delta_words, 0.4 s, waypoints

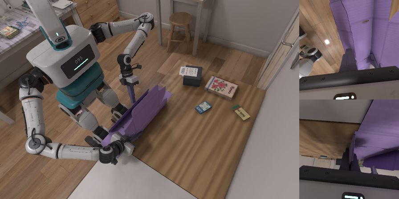R -151 929 445, 48 57 67, -79 -5 61, 3. L -189 882 639, 6 89 -44, 70 -35 -62, 0. Base. Camera 1728, -8 81 59, 100 10 0

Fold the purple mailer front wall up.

R left 3 down 8 away 3 ccw 1 close 3 L left 17 down 5 away 22 tipaway 2 cw 3 tipleft 4 B500500500
